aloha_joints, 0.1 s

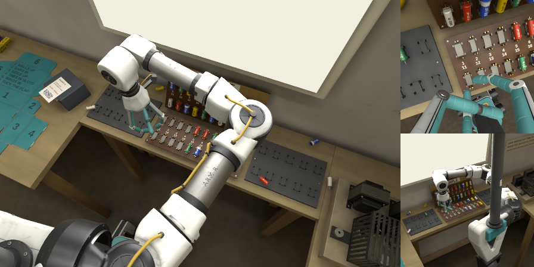R joints 97 28 -84 101 -92 102 39, 493 -41 65, 1 -12 -99, -83 -55 6, 46, tips 0 53 154, 15 9 199, -15 9 200. Torso joints 248. Base. Camera 96 -335 873, 45 13 -88, 24 -97 -2
[1.690, 0.481, -1.472, 1.754, -1.613, 1.778, 0.682, 0.26, 0.000, 0.053, 0.154, 0.015, 0.009, 0.199, -0.015, 0.009, 0.200, 0.248, 0.000, 0.000, 0.000]

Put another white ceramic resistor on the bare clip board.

[1.694, 0.272, -1.471, 1.567, -1.616, 1.749, 0.267, 0.26, 0.000, 0.053, 0.154, 0.015, 0.009, 0.199, -0.015, 0.008, 0.200, 0.248, 0.000, 0.000, 0.000]
